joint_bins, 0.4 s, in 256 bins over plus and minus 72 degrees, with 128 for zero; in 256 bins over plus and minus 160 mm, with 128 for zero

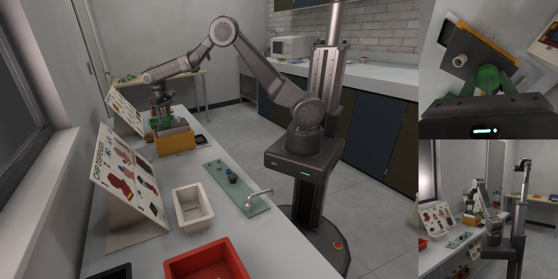R joints 61 52 54 0 74 -160, 317 -594 174, 0 0 -100, 99 16 0, 52. Torso joints 481. Base. Camera 923 271 564, -65 -61 -45, -65 75 -9

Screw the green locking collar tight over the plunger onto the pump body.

128 128 128 128 128 128 97 128 128 128 128
